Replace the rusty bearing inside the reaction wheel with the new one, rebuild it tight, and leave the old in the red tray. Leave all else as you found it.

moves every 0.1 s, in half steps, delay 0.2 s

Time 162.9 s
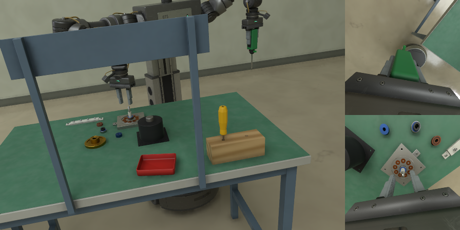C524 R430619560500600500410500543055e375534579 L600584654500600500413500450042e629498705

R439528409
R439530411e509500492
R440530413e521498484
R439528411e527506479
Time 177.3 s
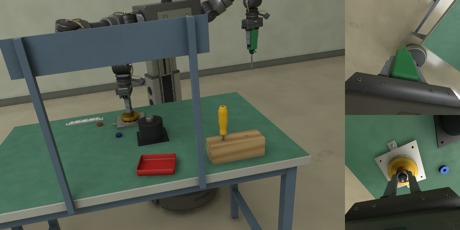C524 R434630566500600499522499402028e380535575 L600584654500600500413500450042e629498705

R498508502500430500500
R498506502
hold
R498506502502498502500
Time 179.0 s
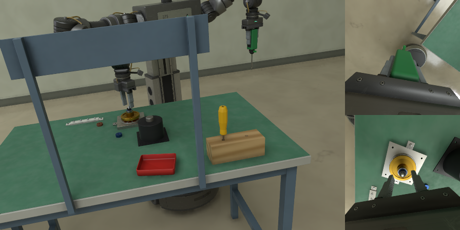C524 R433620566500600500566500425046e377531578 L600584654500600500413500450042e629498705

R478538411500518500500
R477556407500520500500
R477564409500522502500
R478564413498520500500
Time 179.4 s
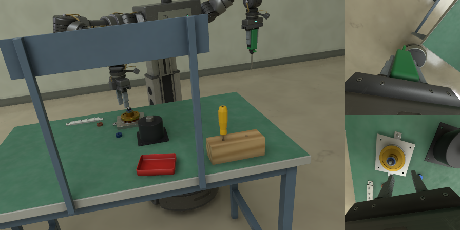C524 R430622550501600500557500418046e380532575 L600584654500600500413500450042e629498705

R481554428498516500500
R486540448498512500500
R493522471
hold
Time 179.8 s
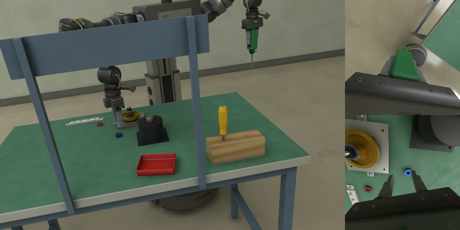C524 R426633534500600501546501411046e387537570 L600584654500600500413500450042e629498705

R500500500498500500500
hold
R500502500
R500520500
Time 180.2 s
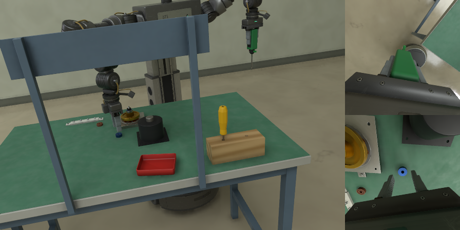C524 R425635531500600500544500410046e388537570 L599584654500600500413500450042e629498705

R498538500
R498542500
R498532500
R500520500
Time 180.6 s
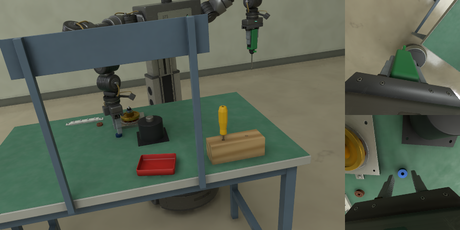C524 R425640531500600500544500410046e389540569 L600584654500600500413500450042e629498705

R500506500
hold
R498498500500500500471
hold
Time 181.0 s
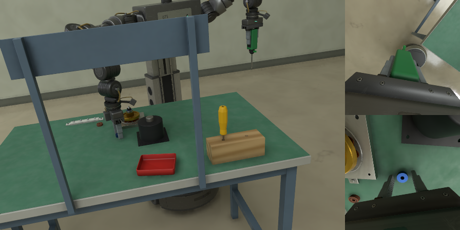C524 R425644531500600500544500410046e390541569 L600584654500600500413500450042e629498705

hold
hold
R500500502
hold
hold
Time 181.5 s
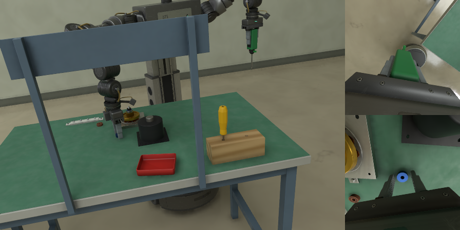C524 R425644531500600500544500410029e389541569 L600584654500600500413500450042e629498705

hold
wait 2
R500476500
R501448504500496500500e485470509
R505424517500486500500e478458514
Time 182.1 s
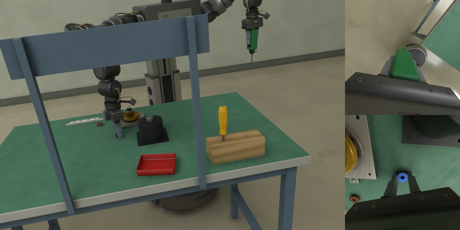C524 R425642531500600500544500410027e389540569 L600584654500600500413500450042e629498705

R508412535500478500500e473458519
R515418558500476500500e466464525
R518436578500476500500e468476524
R521454592500474502500e471484521
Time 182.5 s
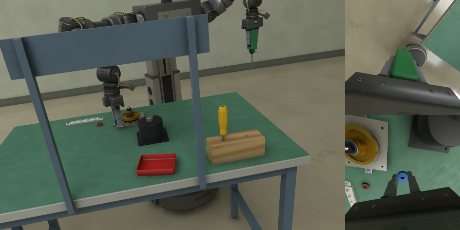C524 R427625538500600499556499417027e383532573 L600584654500600500413500450042e629498705

R524468597502474500500e477490518
R524484597502476500500e488498510
R522496589502478500500e498500502
R515514562502484500500e504502497
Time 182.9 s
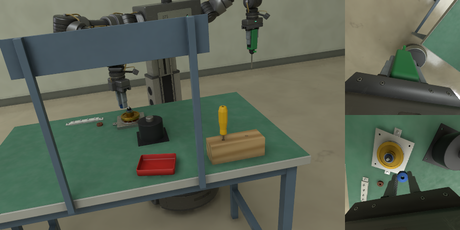C524 R432618558500600499570499428027e378530577 L600584654500600500413500450042e629498705

R508526531502490500500
R502520512
hold
hold
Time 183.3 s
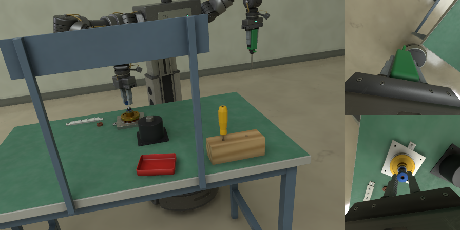C524 R434622566500600500575500434027e379531577 L600584654500600500413500450042e629498705

hold
R500506500
R502514500
R500518500
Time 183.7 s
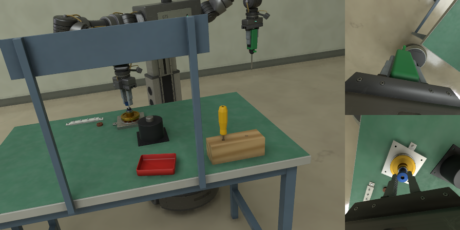C524 R434622566500600500575500434027e378531577 L600584654500600500413500450042e629498705

R500514500500506500500
R498510500500532500500
R500504502500562500500
R500504502500588500500
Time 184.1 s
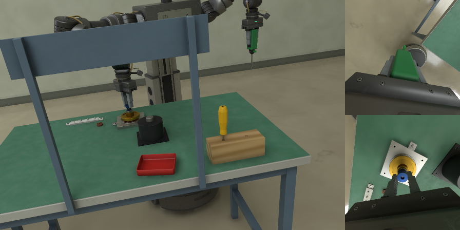C524 R434625566500600500569500428027e379532576 L599584654500600500413500450042e629498705

R500504500500604500500e502500498
R500504500500612498500
R500504502500610498500
R500504502500610500500e502502500
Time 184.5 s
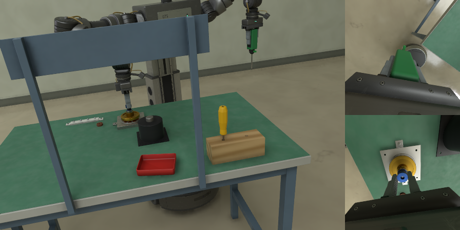C524 R434625566500600500506500400027e379533576 L600584654500600500413500450042e630497705

R500504502500612500500
R500504502500612498500
R500504502500612498500e502498500
R500504502500612500500
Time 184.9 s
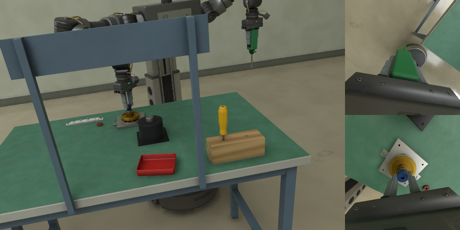C524 R434625566500600500434500425027e379533576 L600584654500600500413500450042e629498705

R500504502502612500500
R500504502500612500500
R500504502500612500500
R500504502500610498500e496502503
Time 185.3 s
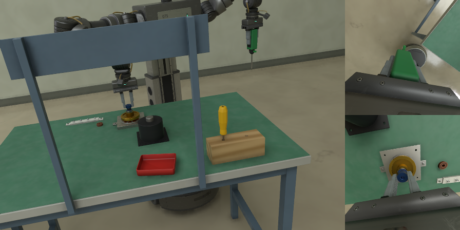C524 R434625566500600499400500496027e379533576 L599584654500600500413500450042e630497705

R500504502500612498500
R500504502502610498500
R500504502502610498500e502498500
R500504502500612498500
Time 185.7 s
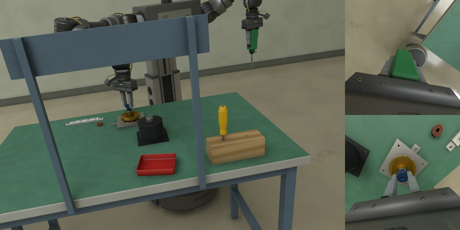C524 R434625566500600500427500568027e379534576 L600584654500600500413500450042e629498705

R500504502500612500500
R500504502500612500500
R500504502500610498500
R500504502500612498500e498500502
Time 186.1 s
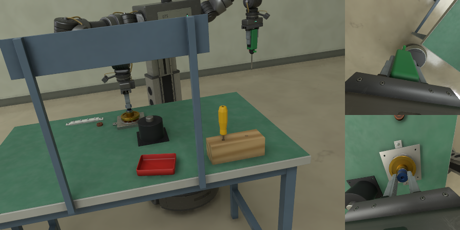C524 R434625566500600500498500600027e379534576 L600584654500600500413500450042e630497705

R500504502500612498500
R500504502500614500500
R500504502500610500500
R500504502500598500500
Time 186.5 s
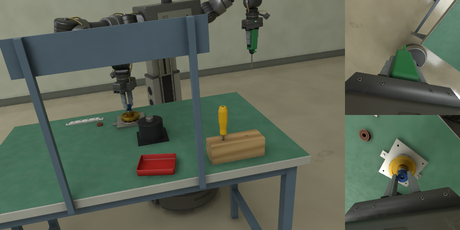C524 R434625566500600500571501571027e379534576 L600584654500600500413500450042e629498705

R500504502500582500500e502496498
R500504502500550500500
R500504502500520500500
hold
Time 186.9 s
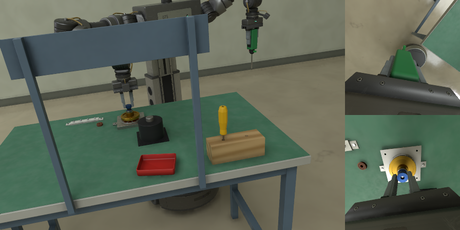C524 R434625566500600500598500522027e379534576 L600584654500600500413500450042e629497705

hold
R500504502500468500510
R500504502500434500500
R500502500500408500500
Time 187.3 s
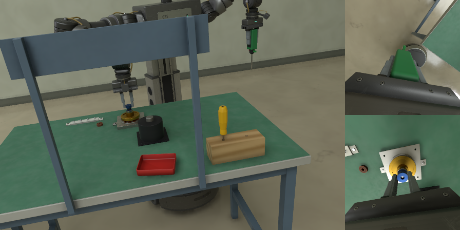C524 R434625566500600499596500528029e379534576 L599584654500600500413500450042e629498705

R500500500500396500500
R500498500500388500500e502494500
R500498500500388500500
R500498500500388500500
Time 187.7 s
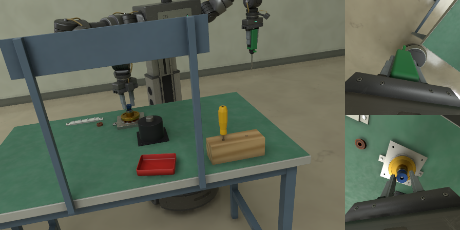C524 R434626566500600500554500584037e378534576 L599584654500600500413500450042e629498705

R498500500500388500500
R498500500500388500500e504494499
R500500500500388500500
R500500500498388500500
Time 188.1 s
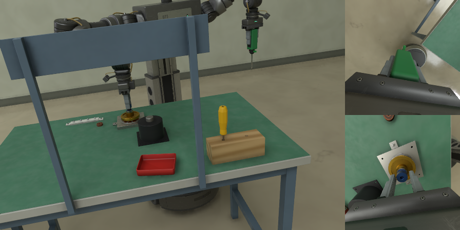C524 R434625566500600500476500597037e378534576 L600584654500600500413500450042e629498705

R498500500498390500500
R500500500500388500500
R500500500500388500500e502494500
R500500500500388500500
